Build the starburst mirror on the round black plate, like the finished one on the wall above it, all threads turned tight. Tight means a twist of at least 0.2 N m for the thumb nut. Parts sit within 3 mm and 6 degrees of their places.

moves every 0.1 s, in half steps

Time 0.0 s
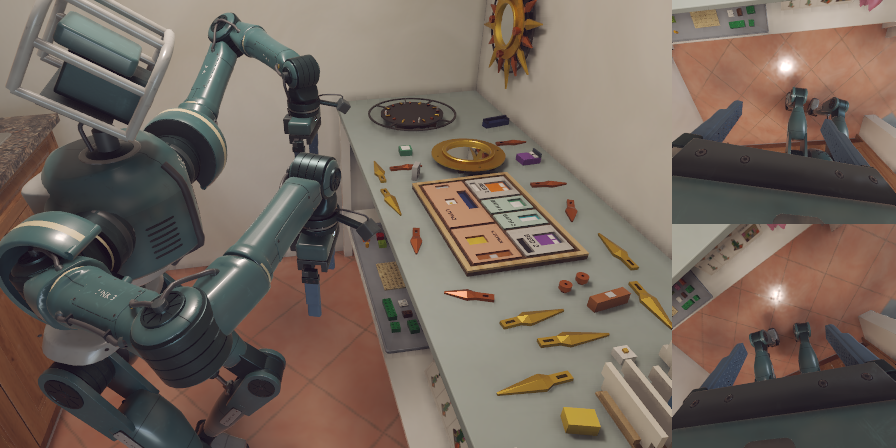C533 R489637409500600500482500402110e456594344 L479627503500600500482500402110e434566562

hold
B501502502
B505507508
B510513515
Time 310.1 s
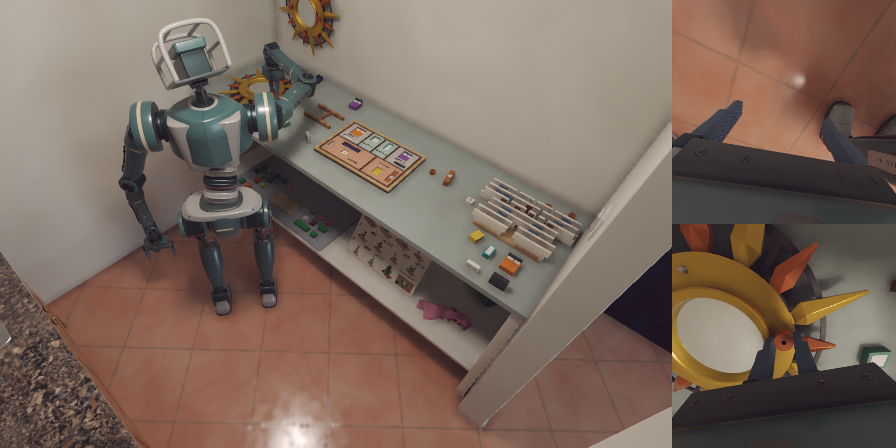C548 R429782717500600500572500431025e472734656 L294926564500600500598500521110e298796563

R503500500500620500500
R503500500498620499500
R503500500497620500500
R503500500499620502500
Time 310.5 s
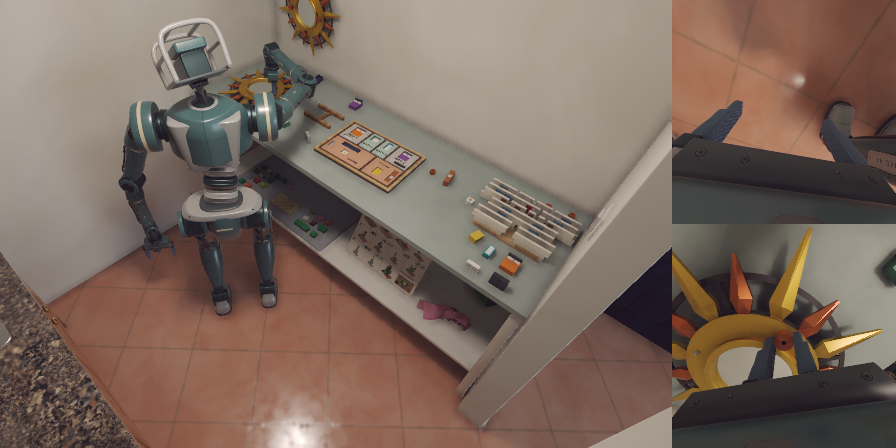C548 R429782717500600500497500400025e472735656 L294926564500600500598500521110e298796563

R503500500500620500500
R503500500498618499500
R503500500497618500500
R503500500499620502500
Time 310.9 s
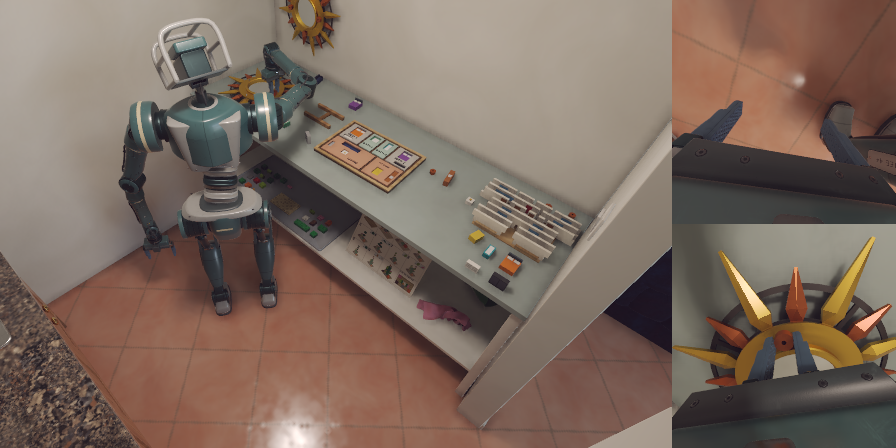C548 R429782717500600500423500436025e471736656 L294926564500600500598500521110e298796563

R503502500499618502500
R503502500499618502500
R503502500499618502500
R503502500499618502500
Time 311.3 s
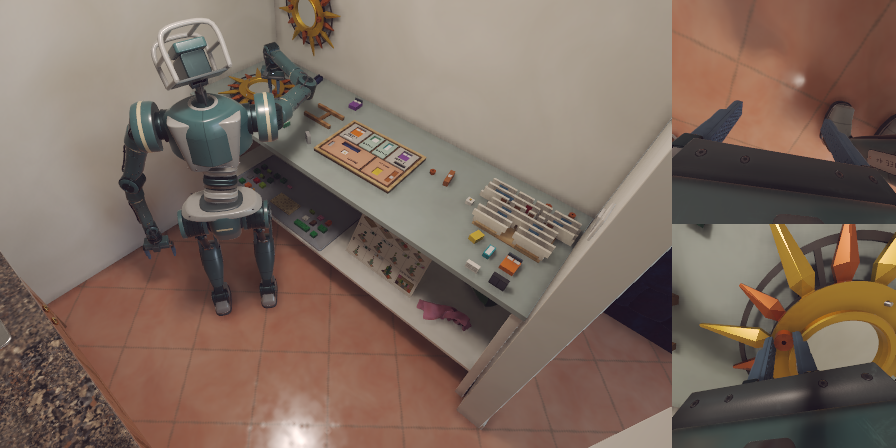C548 R429782717500600500401500515025e471737655 L294926564500600500598500521110e298796563

R501502498499618502500
R501502498499618502500
R501502498499618502500
R503502500499618502500
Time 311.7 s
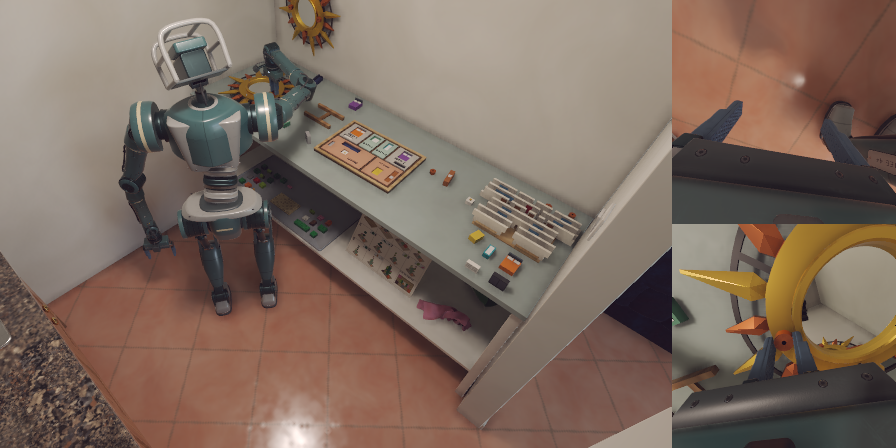C548 R429782717500600500445500584025e471738655 L294926564500600500598500521110e298796563

R503502500500618500500
R503502500500618500500
R501502498499614502500
R501502498499596502500e494514500
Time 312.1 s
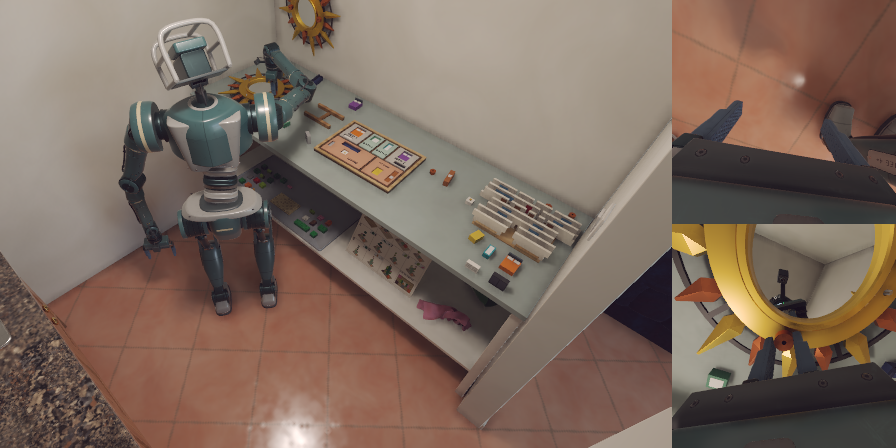C548 R429782717500600501525499597025e470740655 L294926564500600500598500521110e298796563

R501502498497570500510
R503500500497538500508
R500500500500514500500
hold
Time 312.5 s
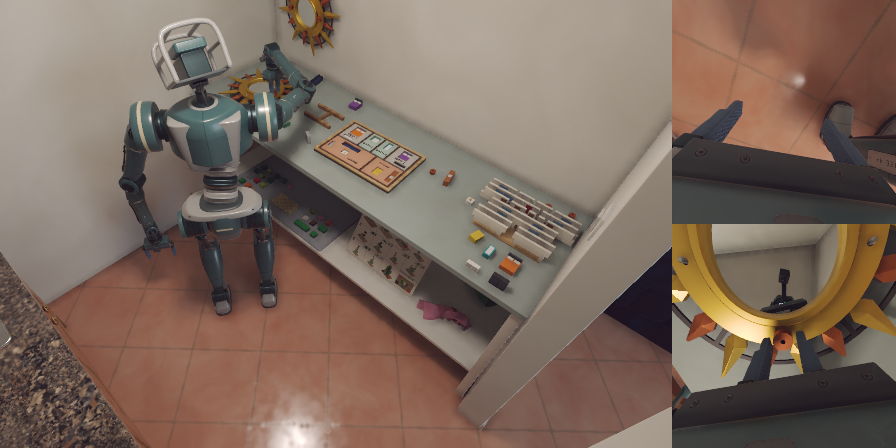C548 R429782717500600500555500583033e470741655 L294926564500600500598500521110e298796563

R500500500500496500500
R500500500500476500500
R500500500500452500500
R500500500500422500500
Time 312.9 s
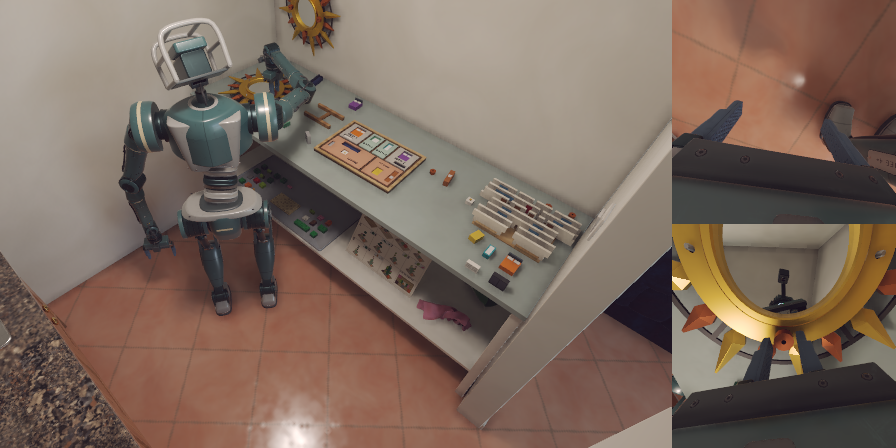C548 R429782717500600500540500591033e470741655 L294926564500600500598500521110e298796563

R500500500500398500500
R499500502501386498500
R500500500501384498500
R500500500500384500500
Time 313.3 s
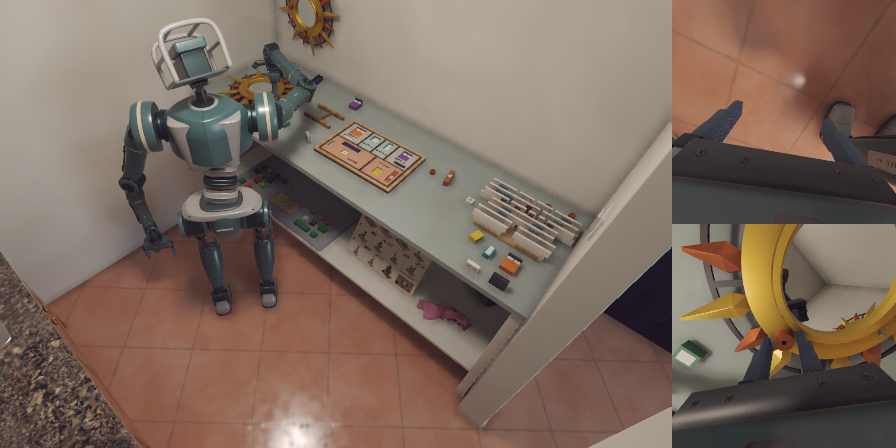C548 R429782717500600500465500594033e470739655 L294926564500600500598500521110e298796563

R500500500500384500500
R500498500500384500500
R500500500500384500500
R500500500500386500500
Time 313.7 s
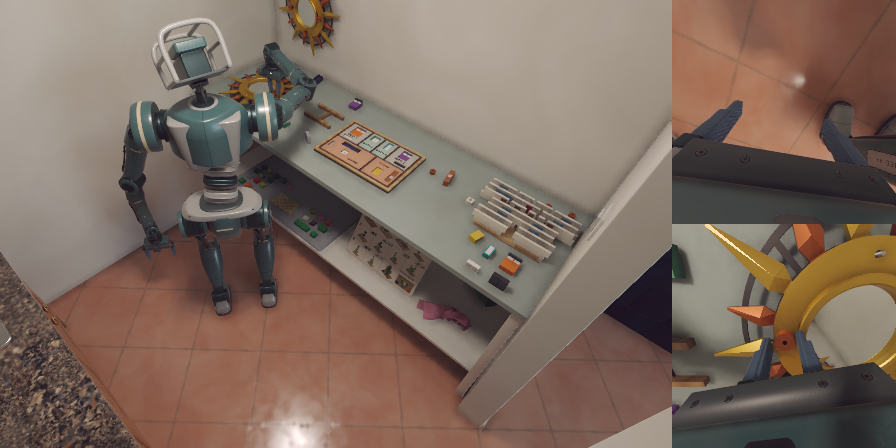C548 R429782717500600500407500537033e471738655 L294926564500600500598500521110e298796563

R500500500503386500500
R500500500503384500500
R500500500500384500500
R500500500500384500500
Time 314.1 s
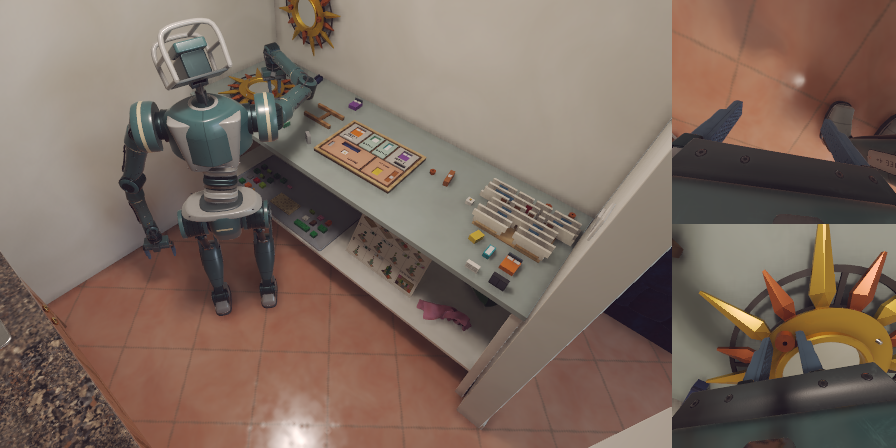C548 R429782717500600500410500456033e471736655 L294926564500600500598500521110e298796563

R500500500500384500500
R500500500501384498500
R500500500501384498500
R500500500501384498500
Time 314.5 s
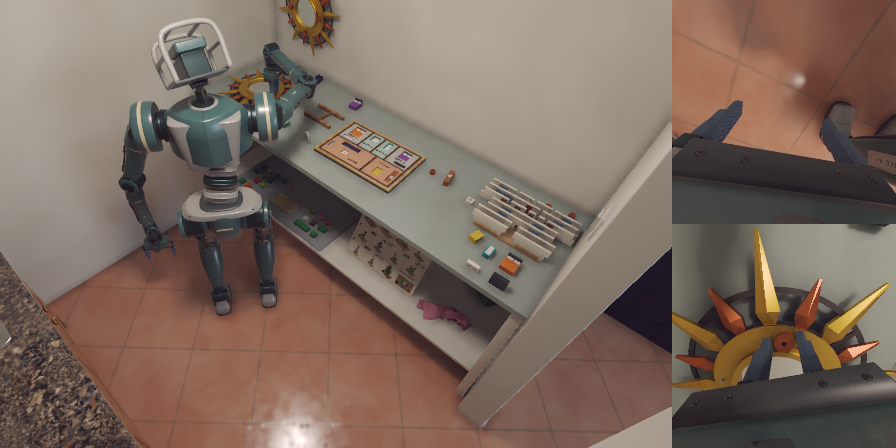C548 R429782717500600500472500404033e471735656 L294926564500600500598500521110e298796563

R500500500500384500500
R500500500500384500500
R500500500500386500500
R500500500500386500500
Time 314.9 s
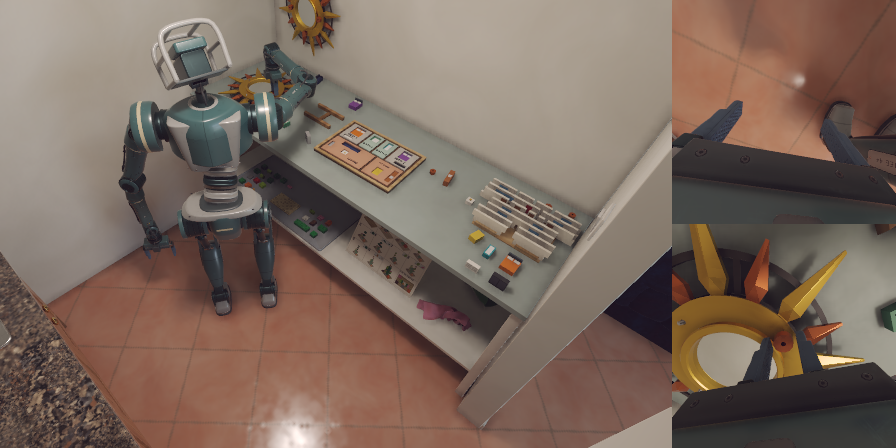C548 R429782717500600500552500415033e472734656 L294926564500600500598500521110e298796563

R500500500500384500500
R500500500501384498500
R500500500501388498500
R500500500500408500500
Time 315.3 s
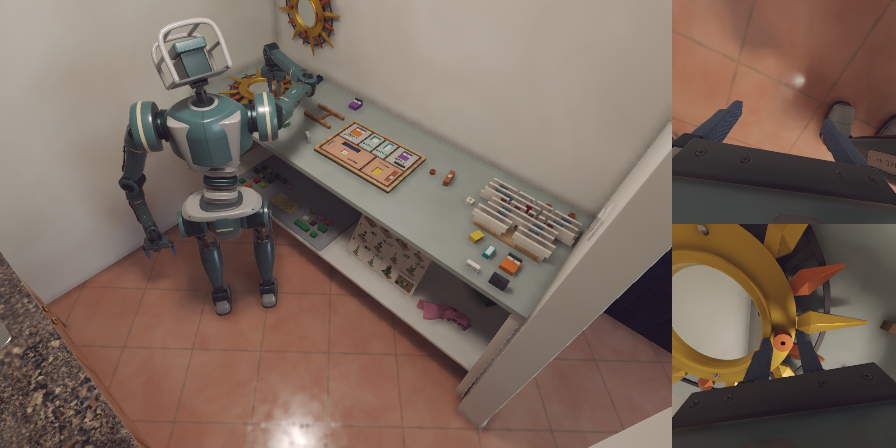C548 R429782717501600500598499480033e472733656 L294926564500600500598500521110e298796563

R500500500500432500481
R500500500500462500500
hold
hold
